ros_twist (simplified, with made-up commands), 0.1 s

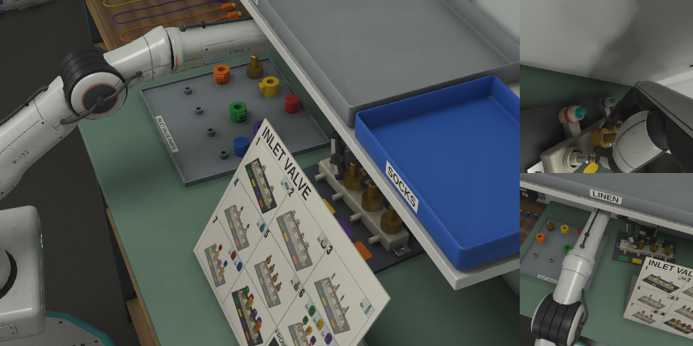R 807 -38 65, -27 -34 -90, 75 -66 3, 16, tips 20 40 177, 21 90 178, 9 64 89, -15 61 80, -31 59 72. Base. Camera 407 -1131 1130, 14 72 -68, 98 -22 -3

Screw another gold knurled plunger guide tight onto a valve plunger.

twist: {linear: {x: 0.000, y: 0.000, z: 0.000}, angular: {x: -0.01, y: 0.01, z: 0.09}}
gripper: {position: 0.002}
thumb: {thumb_x: -0.020, thumb_y: -0.100, thumb_z: 0.020}
index: {index_x: -0.020, index_y: 0.090, index_z: 0.020}
middle: {middle_x: 0.000, middle_y: 0.000, middle_z: 0.000}
ring: {ring_x: 0.004, ring_y: -0.015, ring_z: 0.004}
little: {little_x: 0.000, little_y: 0.000, little_z: 0.000}
cmd_vel: {linear: {x: 0.000, y: 0.000}, angular: {z: 0.00}}
